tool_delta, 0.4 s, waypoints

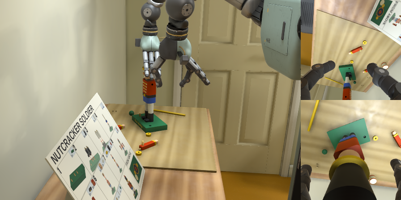R 0 346 1379, -1 100 -1, 15 -1 -99, 126, tips 0 -76 145, 23 103 129, 0 74 147, -23 103 129. L 67 286 1010, -5 97 25, -99 -1 -16, 52, tips 0 36 145, 23 -103 129, 0 -34 146, -23 -103 129. Base. Camera 590, 1 32 95, 100 -2 0

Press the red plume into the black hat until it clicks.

R506496509501502500500t500500500i500500500m500501500r500500500 L500502500500500500499t500500500i500500500m500500500r500500500 B500500500
